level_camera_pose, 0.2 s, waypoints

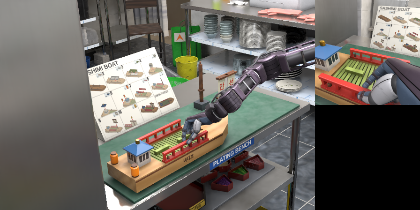R 48 741 1305, -45 81 -39, -65 0 76, 2, tips 13 29 105, 13 49 106, 5 38 55, -8 36 49, -18 34 44. Base. Camera 1673, -3 42 91, 100 7 0
R512685576455581461435500576002t500500500i500500500m500500500r500500500l500500500 B500500500

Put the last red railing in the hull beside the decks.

R512685576455581461435500576000t500501500i500499500r500499501
